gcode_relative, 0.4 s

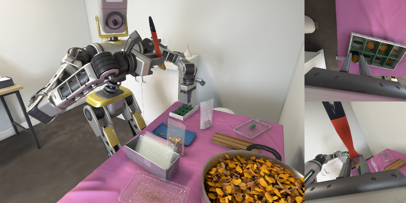R 443 -119 397, 5 100 -7, 97 -7 -25, 25. L 332 291 47, 0 0 -100, 1 -100 0, 23. Base. Camera 845 -591 520, -62 66 -42, 74 67 -4

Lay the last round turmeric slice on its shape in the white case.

T1 G91 G1 X0.0 Y0.0 Z0.0 A0.0 B0.0 C0.0 S15.1
T2 G91 G1 X-0.1 Y0.3 Z-5.4 A0.1 B0.0 C0.5 S21.3
